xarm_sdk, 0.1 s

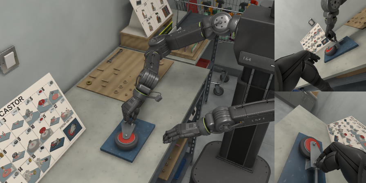R 553 -397 75, 0 0 -100, 92 -39 0, 0, tips 12 34 103, 14 45 104, 6 38 58, -9 34 52, -18 34 46. L 588 -168 117, 12 -27 -96, -41 87 -29, 81, tips 13 10 103, 18 -89 104, 3 -90 105, -11 -90 102, -24 -88 86. Base. Camera 1316 101 938, -68 -42 -61, -52 85 0
right.set_servo_cartesian([552.6, -396.9, 74.7, 179.9, 0.2, 67.2])
right.set_gripper_position(0)
right.move_thumb(11.8, 34.1, 103.1)
right.move_index(13.9, 44.9, 103.9)
right.move_middle(5.7, 37.9, 57.8)
right.move_ring(-8.5, 34.3, 51.6)
right.move_little(-18.3, 34.1, 46.5)
left.set_servo_cartesian([587.5, -167.7, 117.1, -163.0, 0.0, -154.9])
left.set_gripper_position(850)
left.move_thumb(12.6, 10.4, 103.3)
left.move_index(17.7, -89.1, 104.2)
left.move_middle(3.3, -89.6, 105.2)
left.move_ring(-10.5, -90.1, 102.1)
left.move_little(-23.7, -87.9, 85.7)
base.move(0.0, 0.0, 0.0)

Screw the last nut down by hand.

right.set_servo_cartesian([553.1, -395.3, 70.6, 180.1, 0.2, 67.2])
right.set_gripper_position(98)
right.move_thumb(13.2, 24.0, 104.1)
right.move_index(12.9, 55.0, 104.9)
right.move_middle(5.7, 37.9, 57.3)
right.move_ring(-8.6, 34.3, 51.6)
right.move_little(-17.9, 34.1, 45.8)
left.set_servo_cartesian([588.1, -167.5, 116.9, -163.0, -0.1, -154.9])
